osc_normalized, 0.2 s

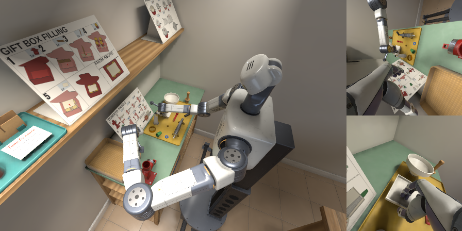R 606 -377 850, 19 -3 -98, -3 -100 3, 27, tips 15 26 124, 24 68 125, 7 68 125, -10 40 66, -22 39 60. L 596 101 1091, 59 0 -80, 30 93 22, 96, tips 15 12 123, 21 -106 124, 4 -106 125, -13 -107 122, -28 -104 102. Base. Camera 198 572 1891, 21 -67 -72, -93 -36 6

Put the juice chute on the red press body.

[0.000, 0.011, 0.025, 0.000, 0.000, 0.000, 0.43, 0.000, 0.000, 0.000, 0.000, 0.000, 0.000, 0.000, 0.000, 0.000, 0.000, 0.000, 0.000, 0.000, 0.000, 0.000, 0.000, 0.000, 0.000, 0.000, 0.000, 0.000, -1.00, 0.000, 0.000, 0.000, 0.000, 0.000, 0.000, 0.000, 0.000, 0.000, 0.000, 0.000, 0.000, 0.000, 0.000, 0.000, 0.000, 0.000, 0.000]
